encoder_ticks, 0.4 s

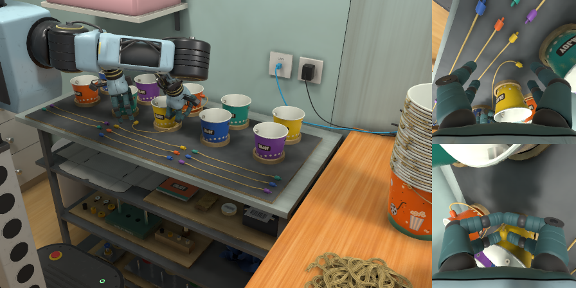R joints 83 63 -111 114 -133 47 73, 511 -240 71, 50 10 -86, -87 7 -49, 0, tips 19 -6 107, 19 5 106, -19 11 109, -19 -11 109. L joints 58 7 -80 98 -131 93 123, 398 -76 88, 19 -8 -98, 77 63 9, 86, tips 18 50 131, 19 -52 132, -19 -52 131, -19 52 131. Torso joints 648. Base. Camera -575 -1010 707, 75 44 -50, 51 -86 1
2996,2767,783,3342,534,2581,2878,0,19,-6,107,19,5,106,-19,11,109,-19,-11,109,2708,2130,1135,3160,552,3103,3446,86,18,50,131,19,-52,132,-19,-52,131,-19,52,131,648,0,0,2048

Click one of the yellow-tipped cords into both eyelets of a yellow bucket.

2996,2766,783,3341,533,2582,2879,0,19,-8,108,19,8,107,-19,9,108,-19,-8,107,2692,2118,1172,3126,586,3137,3521,42,18,27,111,19,-28,112,-19,-28,112,-19,28,112,648,0,0,2048
